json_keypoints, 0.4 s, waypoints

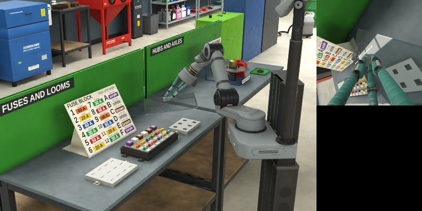R 424 -547 993, 66 -1 -75, -37 -88 -31, 19. Base. Camera 592 1983 1875, -4 -94 -35, -100 4 0
{"arm": {"points": [345.7, -545.0, 1084.1, 431.7, -529.4, 999.5, 417.0, -563.9, 987.4]}, "base": [0.0, 0.0, 0.000]}

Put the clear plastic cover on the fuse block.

{"arm": {"points": [387.0, -433.5, 1084.7, 454.8, -386.0, 997.2, 456.2, -405.0, 990.3]}, "base": [0.1, 0.2, 0.000]}
